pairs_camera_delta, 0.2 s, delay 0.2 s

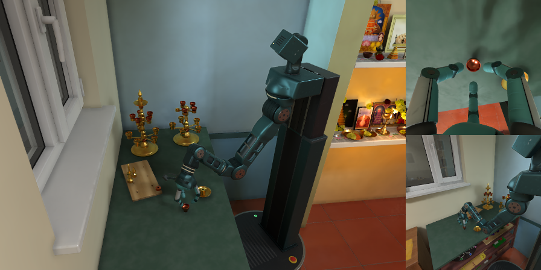R -79 299 1339, -3 86 52, 61 -40 69, 44, tips 0 -30 153, 26 15 152, -26 15 152. Base. Camera 1019, 3 -86 -51

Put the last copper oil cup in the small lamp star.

position x=-2 y=+18 z=+11 rotation rx=+0.0 ry=-0.4 rz=-0.3 grip=+1 thumb thumb_x=+0 thumb_y=+0 thumb_z=+0 index index_x=+0 index_y=+0 index_z=+1 middle middle_x=-1 middle_y=+0 middle_z=+0 | base forward=+0 left=+0 turn_left=+0.0
